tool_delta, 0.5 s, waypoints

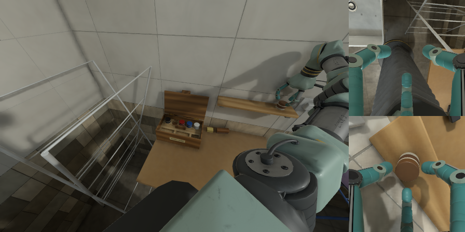R 608 360 527, 5 99 10, -97 7 -24, 50, tips 0 -33 147, 29 17 146, -29 17 147. L -426 203 -24, -16 97 20, -29 -24 93, 55, tips 0 35 147, 30 -18 147, -31 -18 147. Base. Head -38 42. Camera 718, 0 67 74, 100 0 0

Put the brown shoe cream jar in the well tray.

R502501516t500500500i499499500m500500500 L500500500500500500501t500500500i500500500m500500500 B500500500
